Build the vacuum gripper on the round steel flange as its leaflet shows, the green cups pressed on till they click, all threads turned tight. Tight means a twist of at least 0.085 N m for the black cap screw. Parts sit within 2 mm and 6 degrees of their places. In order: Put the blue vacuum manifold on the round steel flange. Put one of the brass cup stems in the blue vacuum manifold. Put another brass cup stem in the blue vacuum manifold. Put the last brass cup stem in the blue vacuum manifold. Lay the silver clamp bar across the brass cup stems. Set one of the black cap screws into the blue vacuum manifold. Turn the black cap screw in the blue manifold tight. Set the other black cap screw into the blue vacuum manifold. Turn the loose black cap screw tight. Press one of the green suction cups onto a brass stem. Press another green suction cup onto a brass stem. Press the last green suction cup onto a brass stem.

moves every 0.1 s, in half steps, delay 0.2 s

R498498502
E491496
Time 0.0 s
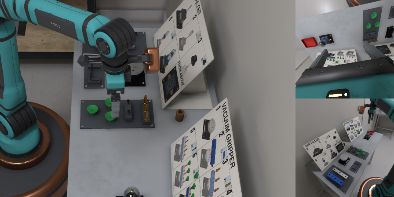C548 R498763481500600500486500599110

E468485
E435469
E399452
E371438
E355431
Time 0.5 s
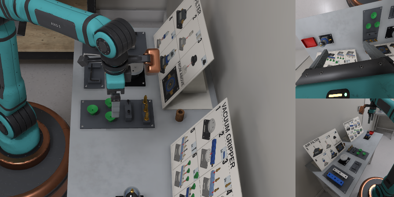C548 R498763481500600500486500599110

E354430
E368437
E395449
E431467
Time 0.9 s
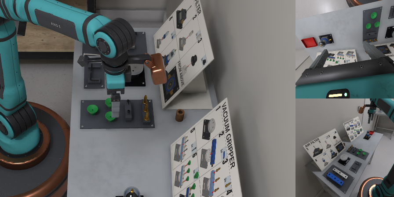C548 R498763480500600500486500599110

hold
hold
hold
hold
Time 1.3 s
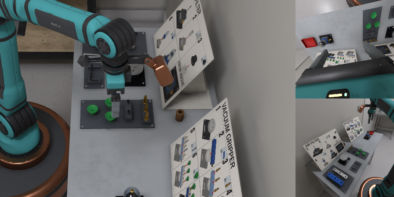C548 R498763480500600500486500599110

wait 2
E501501
E505513
E515539
E527574
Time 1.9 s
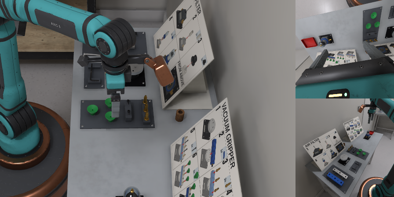C548 R498763481500600500486500599110

E540608
E548631
E552639
E548630
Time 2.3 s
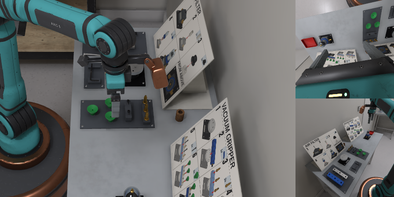C548 R498763480500600500486500599110

E539606
E526569
hold
hold
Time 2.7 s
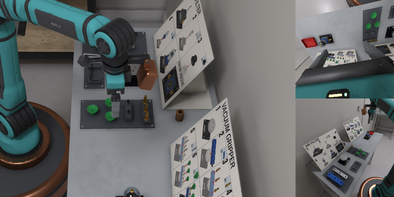C548 R498763481500600500486500599110

hold
hold
hold
hold
R496502516500500498500
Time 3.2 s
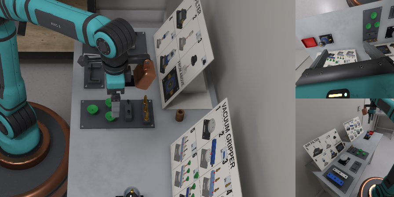C548 R498763481500600500486500599110

R495508534501500496495
R493520568501500492500
R491530596502500488497
R489540620502500484500
R488544632502500484496
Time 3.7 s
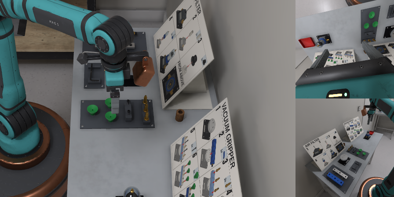C548 R497765487502600500486500599102

R489548636502500482500
R489548638502500482496
R489548638502502482500
R489548640502502482496
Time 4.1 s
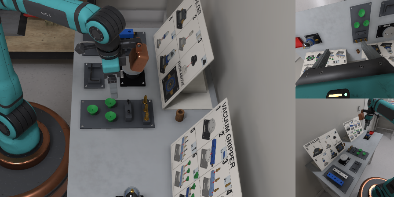C548 R496773508511599501486500599094

R489548638502500482500
R490548638504500482496
R488546638504500482500
R490546638504500482497
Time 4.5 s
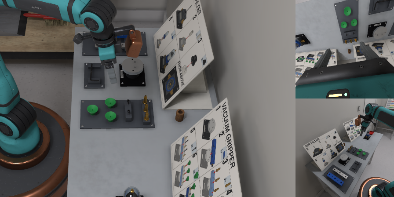C548 R494782533521598502487501599086

R488546638504500482500
R488548638504500482496
R488548638504500482500
R491548638504500482496
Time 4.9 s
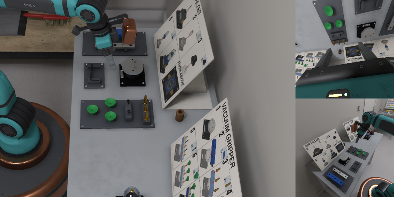C548 R493791556530595503487501599079

R489546636504500482500
R489546634504500482496
R490544632504500482500
R490544632504500482496
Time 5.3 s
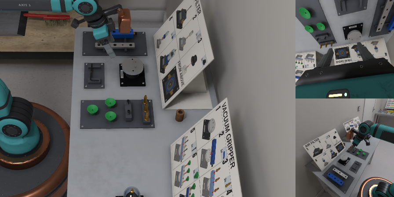C548 R491798575538592504488501599071

R492544632504500482500
R491544632504498482496
R491546632504498484500
R491546632504498484497
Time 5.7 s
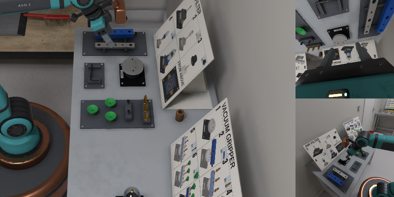C548 R490806599548587504488501599063

R490546634504500484500
R490546634504500484500
R491550628504500484500
R493554616504500484500
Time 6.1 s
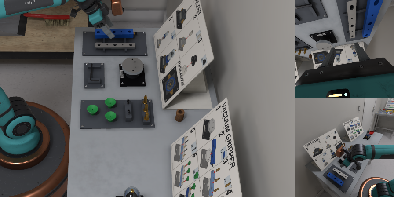C548 R488814620556583505489501599060

R493560598504498484500
R495560580504498486497
R496554558503498488497
R497542540503500490500
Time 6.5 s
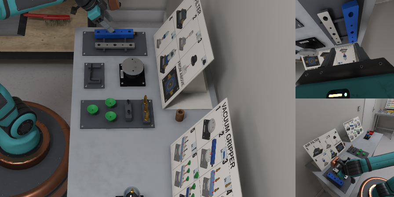C548 R487822636562578506489501599060

R497526524
R497512512500500498497
hold
hold
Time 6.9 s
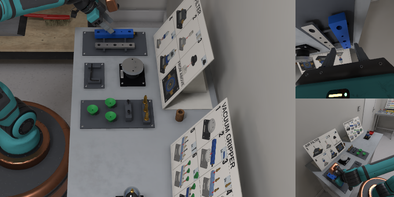C548 R487829643566575507489500599057

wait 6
R496496498
hold
hold
hold
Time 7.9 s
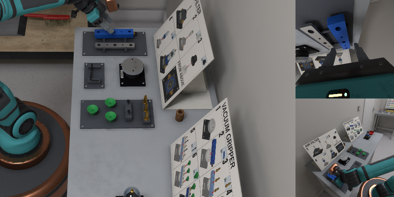C548 R487830643566575507488500599057

hold
R502502500
R504508500
R510520501500500498500
R514530502
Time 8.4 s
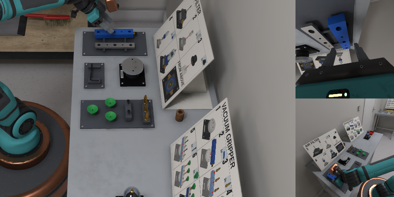C548 R487830643566575507488500599057

R518536502
R518538502
R516530502502500500500
R510522501
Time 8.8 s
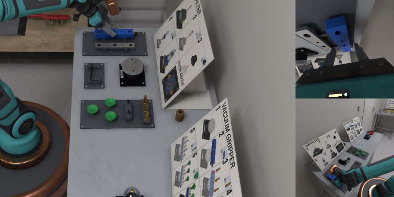C548 R490835643566575508488500599057

R504510500
hold
hold
R500498500500500500460
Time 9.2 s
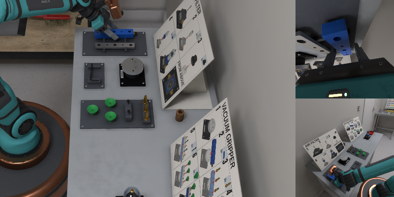C548 R492839644566575508488500599057

R498498500500500500460
R498498500500500500460
R498498500500500500490
R498498500500500500490
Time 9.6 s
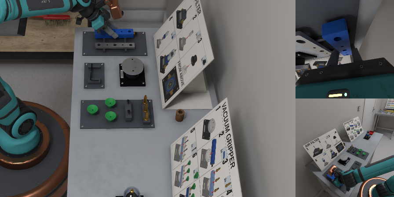C548 R492839644566575508488500599036

R498498500500500500490
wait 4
R498492498
R500480496500502500500
R504458486500510498500
R509436475500520498500
R514422459500532498500
R518422447500540500500
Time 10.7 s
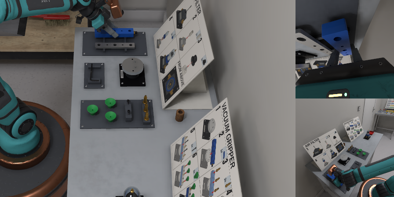C548 R492837643566575507490500599036

R522438439500546500500
R522458435498550500500
R522478436498550500500
R522488436498550498500
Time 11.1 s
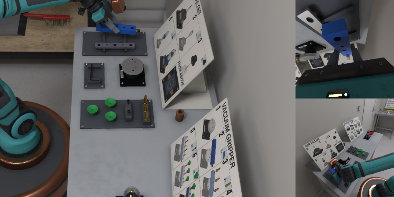C548 R495824634566575492513499599036

R521494435500550498500
R519494435499552498500
R520494436500552500500
R518494436498552501500
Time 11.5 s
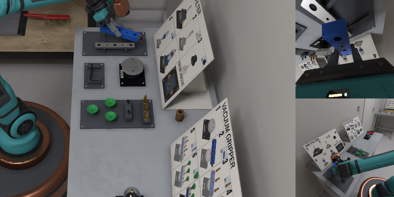C548 R499823624561575474540499592036

R518496436498552501500
R518496437497552499500
R519494437499550498500
R518496437499550499500
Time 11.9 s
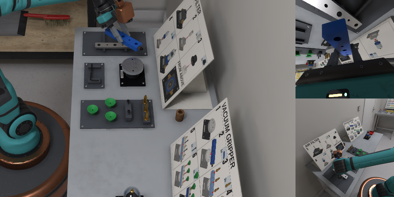C548 R502822615552575459562499578036

R518496437500550500500
R517494439500552500500
R516494440500552500500
R516494439498550499500
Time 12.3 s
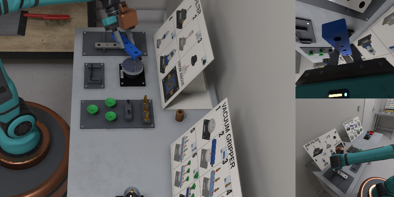C548 R506822603537575445584499555036

R516496441498550499500
R515500443497548501500
R515504448499542502500
R512510456500534500500
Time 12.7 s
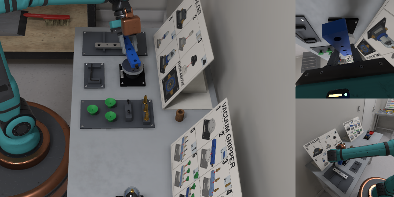C548 R508821595522575438595499532036

R509510467500524500500
R505508479498514500500
R503504488498508500500
hold
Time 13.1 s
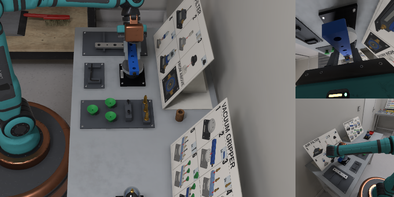C548 R510823587508575435599499512036

hold
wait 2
R498500498
R496502498
R496506498
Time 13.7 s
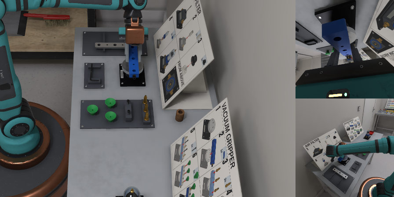C548 R511824586506575434600500508036

R498508498
R498510498
R498510498
R498508500
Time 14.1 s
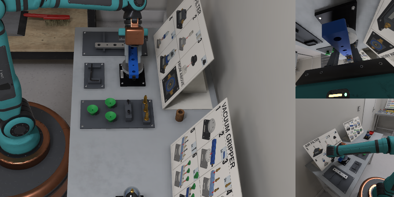C548 R511825585506575434600500508036

R498506500
R498504500
hold
hold
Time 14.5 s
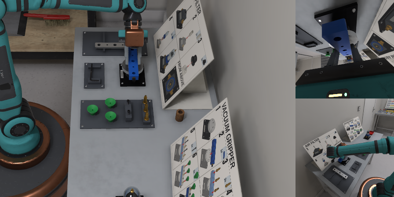C548 R511827585506575434600500508036

R498500498500500500516
R498498498
hold
hold
hold
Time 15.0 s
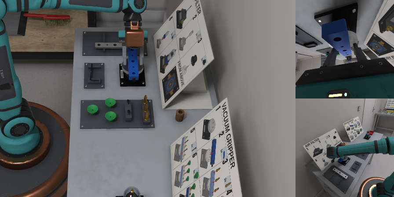C548 R511827585506575434600500508052

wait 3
R498490502
R498480502500498500500
R500468502500494500500
R502462498500490500497
R505466488500480500500
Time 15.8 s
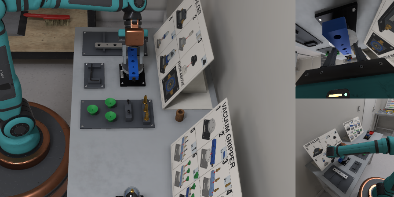C548 R511825586506575434600500509052

R506474479500470500500
R508484469500460500500
R511492463500454500496
R514498460500452500500
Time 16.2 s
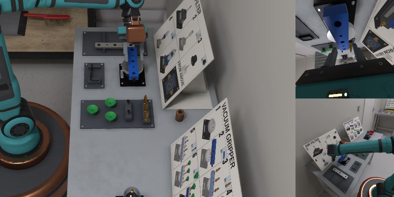C548 R512821584513575435598500520049

R514500460501450498497
R513500460499450497500
R512498461499450497500
R510498462499450497500
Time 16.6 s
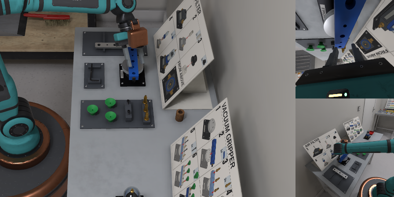C548 R514821578530575441589501546042

R511498462501450498495
R511500463501450498500
R511498464500450497500
R510500465499450499500
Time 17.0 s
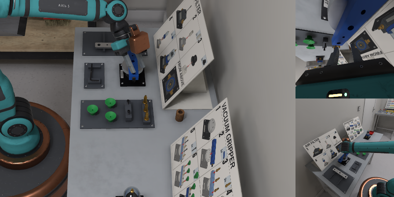C548 R517821570547575453570500571037

R509498464500450497496
R508498464500450497500
R508498464501450497497
R509500466499450498500
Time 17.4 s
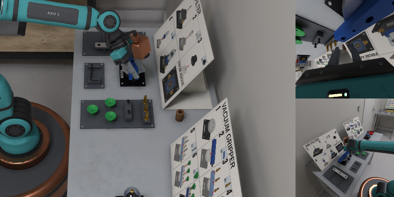C548 R519821565558574466550500587033

R509500465500452500500
R507502461500452500500
R506506457499452498500
R508514451500456498500
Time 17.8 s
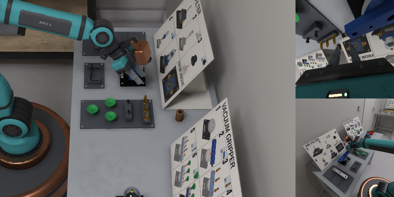C548 R520822560565574484524500597030

R507520449500460498500
R507518455500468498500
R503514466500478498500
R503508480500488498500
